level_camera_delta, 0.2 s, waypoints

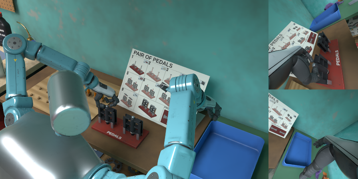R 220 706 756, 0 100 0, 83 0 56, 96, tips 15 -12 123, 21 106 124, 4 106 125. L -114 952 1118, 0 100 0, -99 0 -14, 11, tips 18 -28 106, 18 -65 108, 6 -44 74. Base. Camera 1067, 1 60 80, 100 -1 0

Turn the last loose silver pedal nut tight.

R500500500t500500500 L500500500500464500499t500500500i500500500m500500500
